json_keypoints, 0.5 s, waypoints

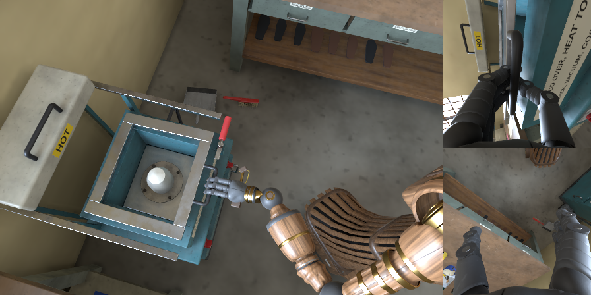R 437 -368 1299, 0 0 -100, 0 100 0, 126, tips 0 -75 145, 23 74 147, 0 74 147, -23 74 147. L 473 617 943, 66 68 -33, -23 -23 -95, 0, tips 0 3 142, 23 -1 146, 0 -9 146, -23 -4 145. Camera 290 682 1962, 27 -17 -95, -49 -87 1
{"right": {"points": [437.4, -367.7, 1419.5, 437.2, -441.0, 1299.6, 437.2, -294.9, 1299.4], "thumb": [0.0, -75.3, 145.1], "index": [23.0, 73.6, 146.7], "middle": [0.0, 73.6, 146.7], "ring": [-23.0, 73.6, 146.7]}, "left": {"points": [394.6, 534.8, 982.0, 471.0, 614.2, 933.5, 475.5, 618.9, 952.4], "thumb": [0.0, 2.5, 141.7], "index": [23.0, -1.4, 145.9], "middle": [0.0, -9.0, 146.5], "ring": [-23.0, -4.5, 144.5]}}

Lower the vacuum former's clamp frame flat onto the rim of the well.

{"right": {"points": [435.3, -369.8, 1419.4, 435.2, -442.8, 1299.4, 435.2, -296.7, 1299.4]}, "left": {"points": [388.5, 529.9, 934.0, 465.7, 608.6, 885.7, 470.4, 613.3, 905.1], "thumb": [0.0, -14.6, 130.7], "index": [23.0, 10.7, 139.9], "middle": [0.0, 4.7, 140.3], "ring": [-23.0, 4.5, 140.6]}}
